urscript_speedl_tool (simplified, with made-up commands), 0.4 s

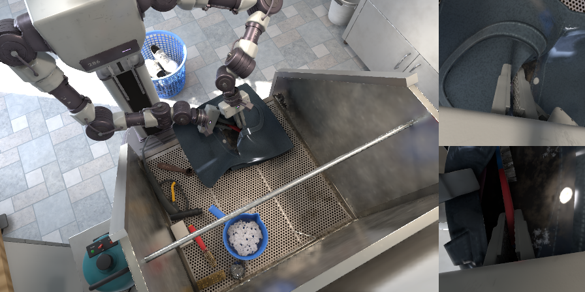R 37 1109 526, 88 47 -3, -39 69 -61, 10. L 71 1059 497, 29 86 -41, -84 2 -54, 7. Camera 1142, -2 93 37, 100 2 0

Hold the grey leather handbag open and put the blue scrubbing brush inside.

right: speedl(in_tool([0.000, -0.005, 0.007, 0.01, 0.00, 0.00]), a=5)
right: rq_move(255)
left: speedl(in_tool([-0.001, -0.001, 0.002, 0.00, 0.00, 0.00]), a=5)
left: rq_move(246)
